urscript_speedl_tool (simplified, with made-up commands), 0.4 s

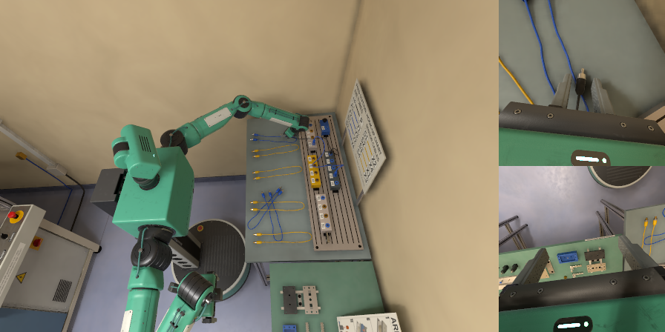R -229 925 97, 0 100 0, 0 0 100, 110. L 69 1269 1073, -49 79 36, 59 -1 81, 32. Base. Camera 1298, -10 83 55, 99 12 0

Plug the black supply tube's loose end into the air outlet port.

right: speedl(in_tool([0.000, 0.000, 0.000, 0.00, 0.00, 0.00]), a=5)
right: rq_move(0)
left: speedl(in_tool([-0.016, -0.001, 0.022, 0.00, -0.01, 0.00]), a=5)
left: rq_move(182)
set_base([0.000, 0.000, 0.000])
